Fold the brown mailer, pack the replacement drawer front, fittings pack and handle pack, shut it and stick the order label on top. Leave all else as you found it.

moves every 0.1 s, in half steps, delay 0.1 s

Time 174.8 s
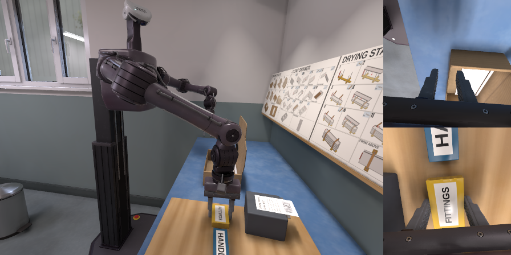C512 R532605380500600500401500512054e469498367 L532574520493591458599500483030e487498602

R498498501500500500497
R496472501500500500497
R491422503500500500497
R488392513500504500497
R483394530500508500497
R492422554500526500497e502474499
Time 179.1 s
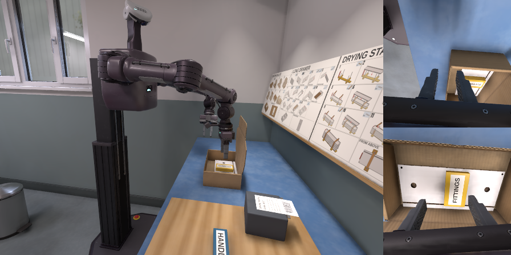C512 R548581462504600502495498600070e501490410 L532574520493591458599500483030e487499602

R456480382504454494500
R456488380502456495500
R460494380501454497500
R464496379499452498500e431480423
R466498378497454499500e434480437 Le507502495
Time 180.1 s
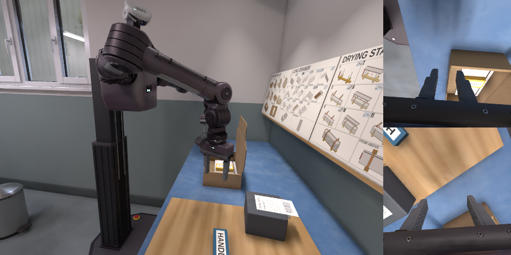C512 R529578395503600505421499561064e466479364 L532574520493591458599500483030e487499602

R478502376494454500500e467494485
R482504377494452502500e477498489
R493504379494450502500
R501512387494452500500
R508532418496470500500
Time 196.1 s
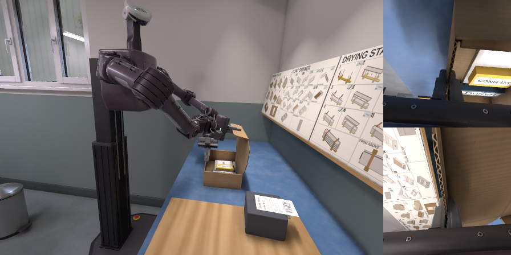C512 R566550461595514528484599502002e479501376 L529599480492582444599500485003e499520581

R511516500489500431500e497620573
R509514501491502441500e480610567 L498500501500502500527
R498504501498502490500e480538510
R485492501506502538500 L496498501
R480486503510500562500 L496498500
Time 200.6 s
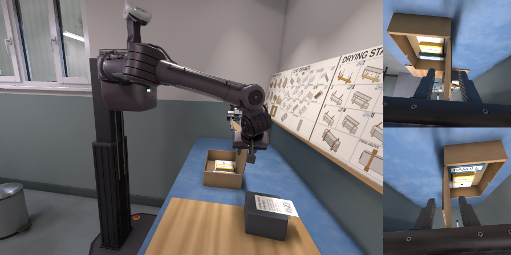C512 R560562416513570570401502517039e475487370 L574562511490570430599498485040e509495582

R506528540494500500500 L494528460506500500500
R503516525496500500500 L494516479
hold
hold
L496496500
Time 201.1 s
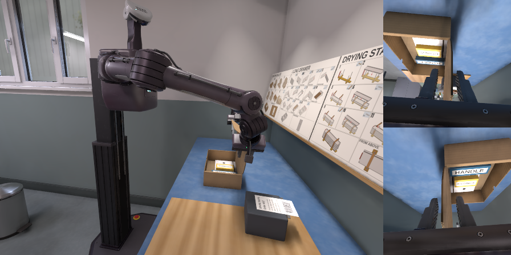C512 R561567423513573567402502517030e477490372 L574567505491573432599499485030e511498579

R498498501500500500470 L497498499500500500470
R498500501
hold
hold
hold
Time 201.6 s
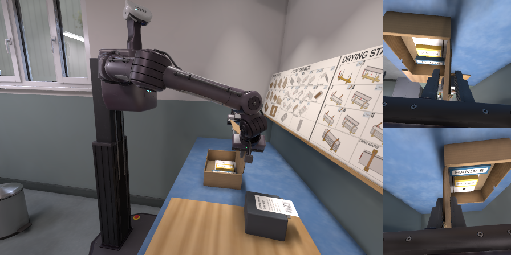C512 R561567423513573567402502517004e477490372 L574567504491573432599499485017e511498578

hold
hold
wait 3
R496496500 L494496502
L494494502
R496496500
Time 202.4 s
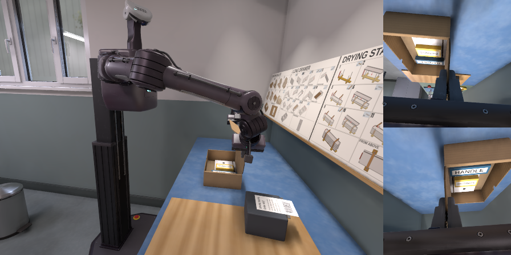C512 R561567423513573567402502517002e477490372 L574567504491573432599499485002e510498579

hold
L496496501500500500500
hold
R490500502499516498500 L489500500499484498500
R482500503500542496500 L484500502499456496500e443540564
R474498505501558491500 L473498502497442492500
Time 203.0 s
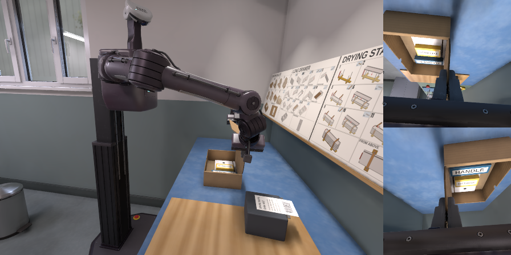C512 R561567423516573566402502522002e475491370 L574567505494573432599498490002e508499582

R473498508502560489500 L470498500495440491500
R476500509506560487500 L473500497492440490500
R480502510505558485500e441512479 L477502496491440488500
R481504511507556485500e457512488 L476504494489442487500
R480504514508556482500e471520496 L476504494489446487500
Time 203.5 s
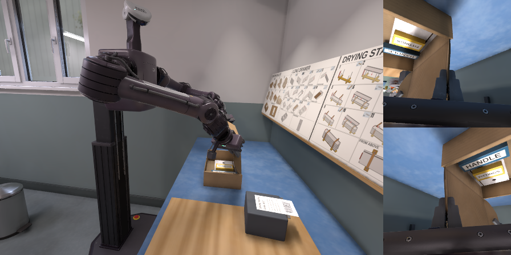C512 R555567425557568547430510570002e452497359 L567567504539568438589490545002e487505600

R478506515510554481500e481528501 L474506493486446486500
R478506517512552481500e496536508 L473506491484446485500
R480510516511548479500e510546515 L475508490482450485500
R482510515511544479500e517562523 L479510489481456484500e489574470
R484512514513542478500e518582536 L481510488481458484500e482598451
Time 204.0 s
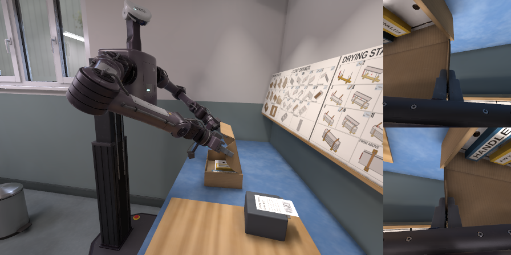C512 R549569429584552514477511597002e448505359 L561569503576552461552489585002e480513601

R484512514513538478500e518600553 L481512488481462484500e472610436
R484512514512536476500e513610570 L481512490480464482500e466610421
R481518513512532470500e509608582 L478518491478466476500
R478522515511528460500e495604591 L474522493477470466500
R478524510506520457500e479584580 L475524496482480462500e454560434
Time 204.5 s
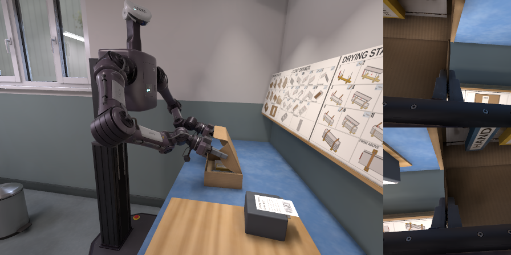C512 R545573432593533486515500599002e451531375 L556573500593533486515500599002e473540583

R479522506499508462500e470558558 L479522501489492466500e450542457
R482516503495502470500e470538539 L482516503495498470500e457526471
R488514502495500476500e472532534 L485514501497500475500e463520475
R494508500498500484500e482522526 L494508500498500484500e476514481
L497502499
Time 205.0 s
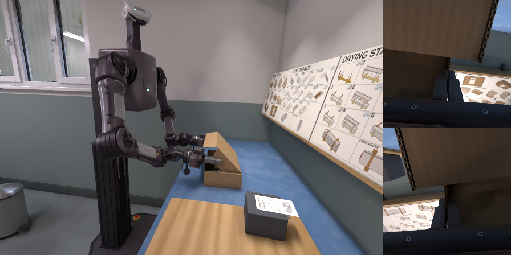C512 R540579434598503479522493597002e444546390 L550579500600503492508507599002e461551571

R500498500 L500498500
hold
R500498500499500498514
hold
hold
hold
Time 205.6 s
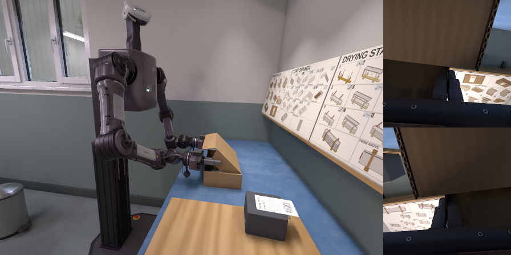C512 R540580434598501479521493597006e443547391 L550579500600501492508507599002e460552571

R497498503
R479500508e483508506
R453502511e456512508
R435502515e439514508
R431500515497498499491e433510508
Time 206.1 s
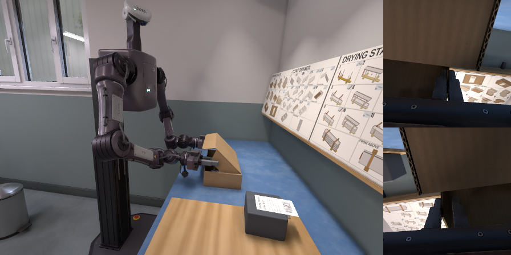C512 R536580435598501478522492597016e438549391 L550580500600501492508507599002e460552571

R421496512496488508500e419488477
R405488508497472520484e405446428
R415472519501460532500e432418402
R449454540506458540500e480410405
R479442563512464545500
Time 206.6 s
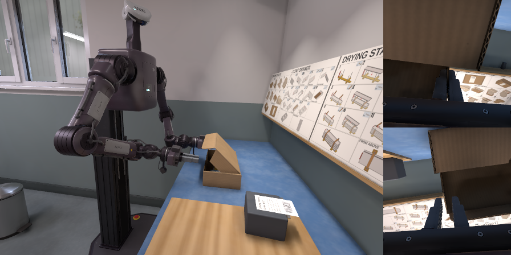C512 R514577439599515497504495600016e417540379 L550579500600501492508507599002e460552571

R496432581516468548500
R516438588512476538500
R542450589509484524500
R562466586508488516500
R570478574507490514500
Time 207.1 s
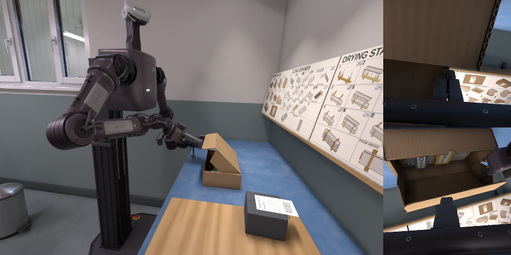C512 R516562459585547524482481597000e425533372 L550579500600501491508507599002e460552571

R556502547506494511500e555518522
R529530515
R509532501
R498516501
hold
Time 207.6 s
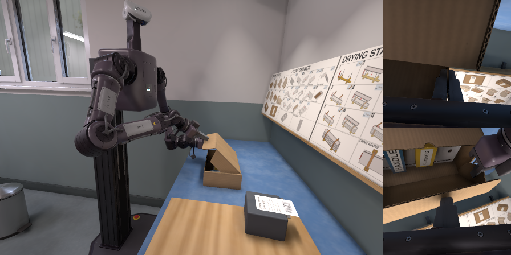C512 R528564470580552530480476595000e436539378 L550580500600501492508507599002e460552571

hold
L500496500499500498514
L498496501
L498496501
hold
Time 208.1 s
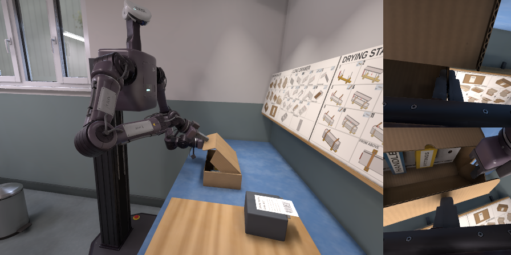C512 R528565470580552530479476595000e436539378 L550579500600501492508507599008e460552571

hold
L479502501e480504499
L452502503e450506504
L434502505502502499500e432504506
L430502507502502499492e428500507
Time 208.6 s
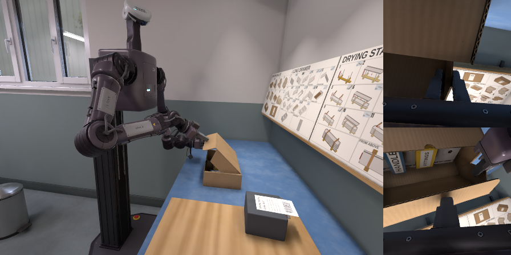C512 R528565470580552530479476595000e436539378 L544580501600500492508507599016e455552571

R496504501 L449500534503510514500e435470554
R494510500 L477494577507524536484e450418625
R492516503 L505484581509534548500e495380653
R491518503 L521476552507536553500e547366632
R491514503 L532474524505526549500e569378594
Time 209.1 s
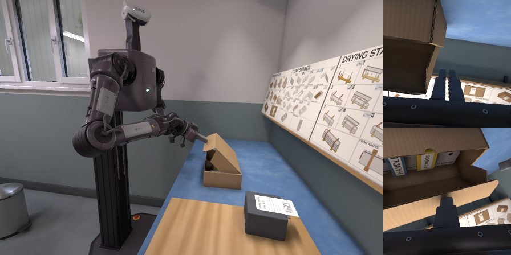C512 R526567470580551530479476595000e435539378 L537578515592527473526507596000e442537593

R492512501 L539474507503516542500e576404555
R493510498 L542474499501510536500e577418535
R493508498 L542474499502508533500e576428521
R493504498 L543478501502506533500e562458505
L543486501501506536500e553494489
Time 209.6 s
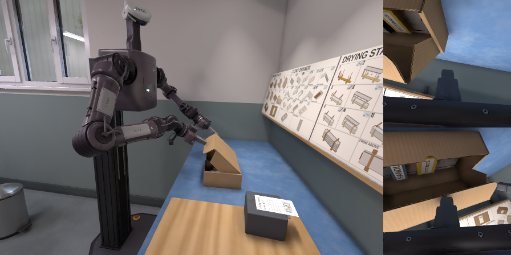C512 R525570470580552530479476595000e434540378 L549571516572559463534516593000e462511609

R497500499 L542488497501506536500e559518474
L543490490501506538500e570540459
L556502467504504539500e597568421
L567512439508500540500e623572384
L566518414509500537500
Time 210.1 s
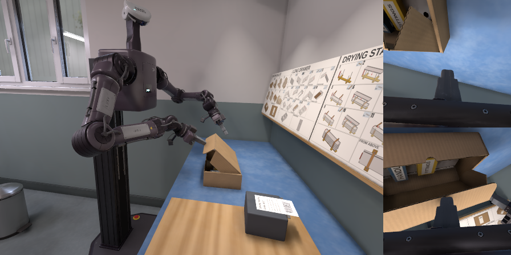C512 R525570470580552530480476595000e434540378 L564569512547580462530526592000e480518599

L559520401508500533500
L547522395508500533500
L532524392507500531500e596454362
L515530390508500523500e571446382
L498536396506498511500e538474396
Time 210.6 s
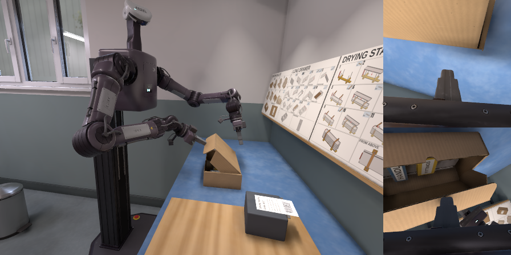C512 R525570470580552530479476595000e434539378 L578576484519593468521527594000e510520561

L477552410504498505500
L469562433503500503500
L472562464501500504500
L480552492
L489532504
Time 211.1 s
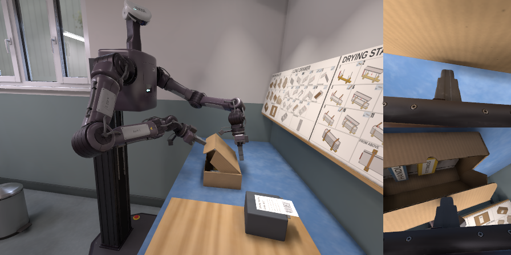C512 R525570470580551531479476595000e433540378 L572591465514595472519525595000e514519541

hold
hold
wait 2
R499500503 L499498503
R500500504
hold
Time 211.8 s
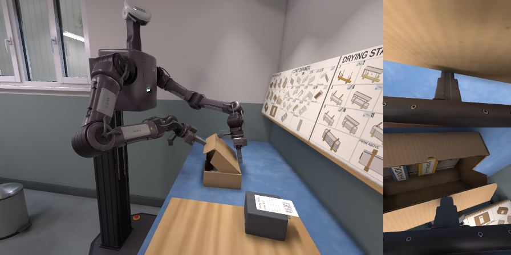C512 R525570470580552530480476595000e433540378 L572594466514595472519525595000e513521542

L499498503
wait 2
R505512502
R513524501
R513528501
R511528500
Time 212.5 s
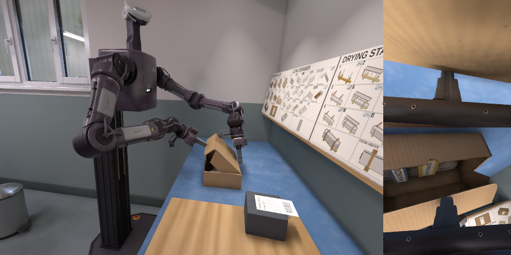C512 R527572470580551530479476595000e434540379 L572594466514595472519525595000e513521542

R511530500
R510530498
R508530499
R506532498
R500532500
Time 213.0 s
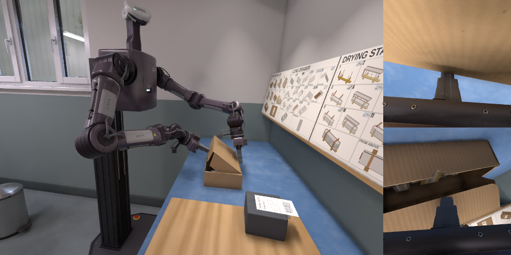C512 R529580470580551531479476595000e434541381 L572594466514595472519525595000e513521542

R494530500
R488530502
R488528502
R492518501e504500500
hold
